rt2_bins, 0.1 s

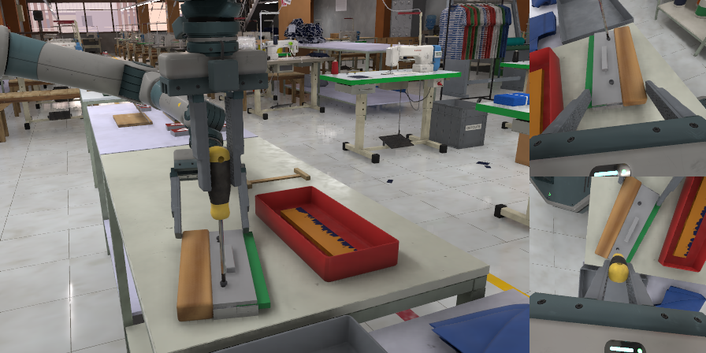R 521 -384 192, 0 0 -100, 100 9 0, 31. L 544 -199 37, -15 -75 -64, -98 20 0, 111. Base. Camera 384 -969 389, 31 90 -31, 94 -33 -2

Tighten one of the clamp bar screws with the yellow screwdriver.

0 128 128 128 127 128 170 255 128 128 128 128 128 128 42 128 128 128
